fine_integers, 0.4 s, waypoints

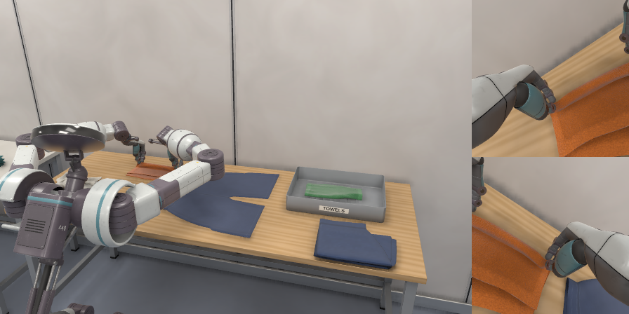R 947 -39 847, 0 0 -100, 100 -3 0, 0, tips 22 51 151, 30 71 154, 6 69 153. L 961 199 848, 0 -1 -100, -100 3 0, 0, tips 23 -51 152, 30 -71 154, 6 -68 153. Base. Camera -971 -966 1799, 88 26 -40, 28 -96 -2
94681,-3932,84664,-22528,-21868,75,0,2190,5146,15102,2999,7067,15379,562,6886,15266,96126,19899,84790,21808,-22522,134,0,2260,-5089,15169,3047,-7133,15427,560,-6829,15278,0,0,0

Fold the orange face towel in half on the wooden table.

92486,-3807,87114,-22505,-21863,103,0,2242,5851,14841,2962,6457,15136,569,6850,15208,94224,19896,87322,21847,-22584,116,0,2266,-5860,14849,2994,-6252,15123,572,-6820,15303,-2,20,1
